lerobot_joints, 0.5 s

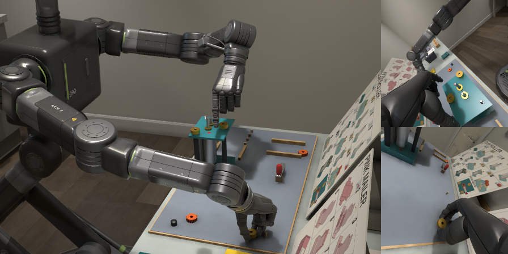R joints 82 26 -83 28 119 -67 -73, 662 -258 23, 0 0 -100, 42 91 0, 17, tips 15 30 124, 24 64 125, 6 61 125, -10 43 56, -22 42 51. L joints 83 18 -57 75 95 -86 -39, 522 7 195, -2 0 -100, 5 100 0, 71, tips 16 12 123, 15 -105 124, 6 -43 74, -10 -40 66, -21 -39 60. Torso joints 252. Base. Camera 895 -1253 821, -31 84 -45, 94 32 -6
{"right_j1.pos": 82.3, "right_j2.pos": 26.0, "right_j3.pos": -82.6, "right_j4.pos": 28.3, "right_j5.pos": 118.8, "right_j6.pos": -66.7, "right_j7.pos": -73.1, "right_grip.pos": 18, "right_thumb_x.pos": 15.1, "right_thumb_y.pos": 29.8, "right_thumb_z.pos": 124.2, "right_index_x.pos": 23.7, "right_index_y.pos": 63.6, "right_index_z.pos": 125.5, "right_middle_x.pos": 6.3, "right_middle_y.pos": 60.5, "right_middle_z.pos": 125.0, "right_ring_x.pos": -9.8, "right_ring_y.pos": 43.4, "right_ring_z.pos": 55.6, "right_little_x.pos": -21.8, "right_little_y.pos": 41.6, "right_little_z.pos": 50.9, "left_j1.pos": 82.7, "left_j2.pos": 18.1, "left_j3.pos": -57.3, "left_j4.pos": 74.5, "left_j5.pos": 95.2, "left_j6.pos": -86.5, "left_j7.pos": -39.1, "left_grip.pos": 74, "left_thumb_x.pos": 15.6, "left_thumb_y.pos": 12.0, "left_thumb_z.pos": 122.8, "left_index_x.pos": 15.4, "left_index_y.pos": -105.3, "left_index_z.pos": 123.8, "left_middle_x.pos": 5.9, "left_middle_y.pos": -43.3, "left_middle_z.pos": 74.3, "left_ring_x.pos": -9.6, "left_ring_y.pos": -40.2, "left_ring_z.pos": 65.9, "left_little_x.pos": -21.2, "left_little_y.pos": -39.2, "left_little_z.pos": 59.7, "t1.pos": 251.8, "forward.pos": 0.0, "left.pos": 0.0, "turn_left.pos": 0.0}

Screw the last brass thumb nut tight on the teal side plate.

{"right_j1.pos": 84.5, "right_j2.pos": 29.5, "right_j3.pos": -85.1, "right_j4.pos": 36.1, "right_j5.pos": 119.2, "right_j6.pos": -65.5, "right_j7.pos": -68.1, "right_grip.pos": 3, "right_thumb_x.pos": 16.0, "right_thumb_y.pos": 41.7, "right_thumb_z.pos": 121.2, "right_index_x.pos": 22.5, "right_index_y.pos": 57.5, "right_index_z.pos": 123.6, "right_middle_x.pos": 6.1, "right_middle_y.pos": 55.6, "right_middle_z.pos": 123.1, "right_ring_x.pos": -9.9, "right_ring_y.pos": 43.6, "right_ring_z.pos": 55.5, "right_little_x.pos": -21.1, "right_little_y.pos": 41.0, "right_little_z.pos": 51.4, "left_j1.pos": 80.8, "left_j2.pos": 22.4, "left_j3.pos": -56.3, "left_j4.pos": 78.8, "left_j5.pos": 94.1, "left_j6.pos": -84.0, "left_j7.pos": -19.2, "left_grip.pos": 74, "left_thumb_x.pos": 15.5, "left_thumb_y.pos": 12.3, "left_thumb_z.pos": 123.6, "left_index_x.pos": 16.0, "left_index_y.pos": -105.1, "left_index_z.pos": 124.2, "left_middle_x.pos": 6.5, "left_middle_y.pos": -43.2, "left_middle_z.pos": 74.9, "left_ring_x.pos": -9.6, "left_ring_y.pos": -40.2, "left_ring_z.pos": 66.0, "left_little_x.pos": -20.7, "left_little_y.pos": -39.4, "left_little_z.pos": 59.1, "t1.pos": 252.6, "forward.pos": 0.1, "left.pos": -0.1, "turn_left.pos": 0.0}
